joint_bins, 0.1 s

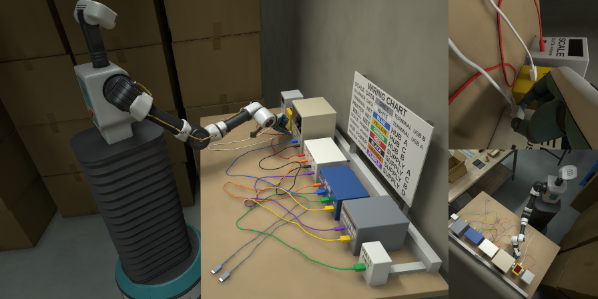R joints 39 11 64 33 -49 -87, 705 -310 884, 62 -35 -70, 51 86 2, 4, tips 14 33 125, 15 60 126, 7 45 62, -10 43 56, -22 42 51. Torso joints 370. Base. Camera -238 -1290 1658, 42 73 -53, 83 -56 -10

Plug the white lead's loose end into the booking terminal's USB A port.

129 128 125 129 129 127 0 128 128 128 128 128 128 128 128 128 128 128 128 128 128 128 128 128 128 128
